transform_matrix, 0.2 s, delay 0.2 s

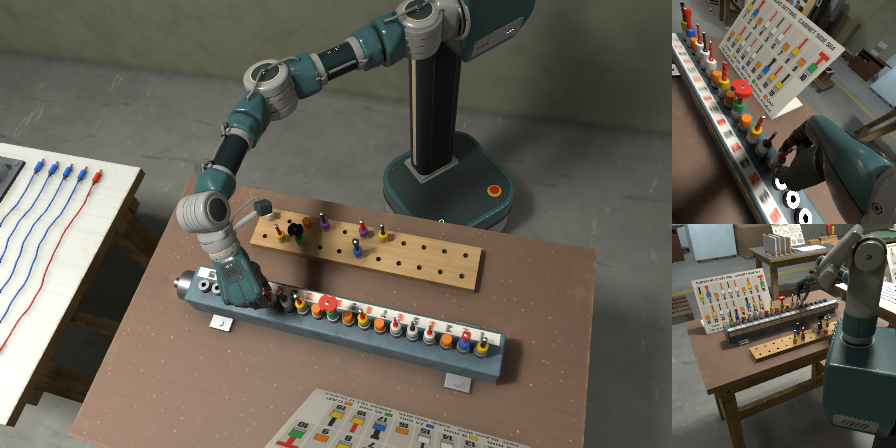R 358 -724 922, 4 17 -99, 96 -27 0, 6, tips 18 32 124, 16 60 126, 7 45 63, -10 43 56, -22 41 51. Base. Camera 808 -673 1874, -47 13 -87, 49 86 -13
matrix: 0.266 0.963 0.043 0.358 0.949 -0.270 0.165 -0.724 0.171 -0.003 -0.985 0.922; gripper: 0.006; thumb: 0.018 0.032 0.124; index: 0.016 0.060 0.126; middle: 0.007 0.045 0.063; ring: -0.010 0.043 0.056; little: -0.022 0.041 0.051
base: 0.000 0.000 0.000

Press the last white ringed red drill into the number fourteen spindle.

matrix: 0.266 0.963 0.044 0.358 0.949 -0.270 0.165 -0.723 0.171 -0.003 -0.985 0.911; gripper: 0.000; thumb: 0.020 0.059 0.113; index: 0.021 0.032 0.113; middle: 0.006 0.045 0.063; ring: -0.010 0.044 0.055
